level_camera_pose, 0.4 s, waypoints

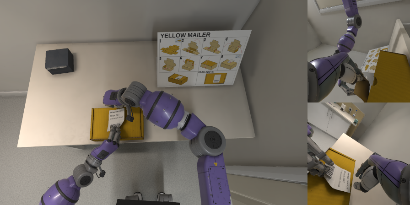R -159 778 247, 2 100 7, -98 0 22, 16, tips 15 31 124, 21 63 126, 4 63 126, -12 63 121. L -153 796 141, 18 36 92, -73 67 -12, 0, tips 16 -44 124, 22 -51 126, 6 -45 124, -11 -43 120. Base. Camera 1721, 1 95 32, 100 -1 0
R460695312502600507402500522016t500500500i500500500m500500500r500500500 L462699285518536592427567488000t500500500i500500500m500500500r500500500 B500500500

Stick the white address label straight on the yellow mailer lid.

R460695312502600507402500522017t501500500 L462697286522550584416553490000t509479490i496520490m500506497r500499501
